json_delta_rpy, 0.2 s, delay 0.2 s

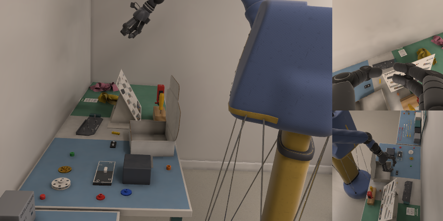R 791 -81 522, 60 12 -79, 4 -99 -12, 23, tips 0 -24 159, 15 22 160, -15 22 160. Camera 8 1375 666, 32 -89 -32, -93 -36 8

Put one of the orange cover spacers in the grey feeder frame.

{"arm": {"position": {"x": 0.8, "y": 13.4, "z": 0.3}, "rotation": {"roll": 0.0, "pitch": 0.0, "yaw": 1.0}}}
